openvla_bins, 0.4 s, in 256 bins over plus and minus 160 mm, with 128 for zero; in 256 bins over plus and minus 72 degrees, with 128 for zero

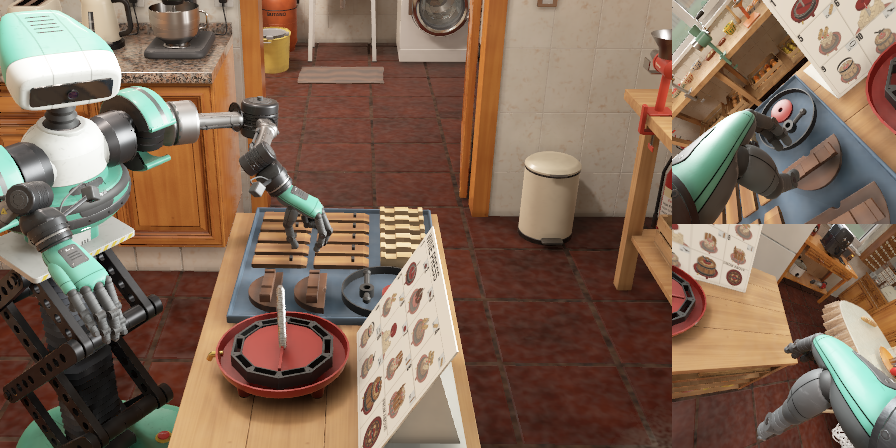R -396 154 1358, 0 89 46, 80 28 -54, 96, tips 15 -12 123, 21 106 124, 4 106 125, -13 107 122, -28 104 102. L -66 45 1837, 0 89 46, -99 -5 11, 34, tips 15 -23 124, 24 -71 125, 6 -72 125, -10 -40 65, -22 -39 59. Base. Camera 1030, 0 -89 -46

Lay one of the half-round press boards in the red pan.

128 128 128 128 128 128 255 128 128 128 128 128 128 128 128 128 128 128 128 128 128 128 139 164 167 127 122 125 99 128 130 128 128 127 128 128 128 128 128 128 128 128 128 128 128 128 128
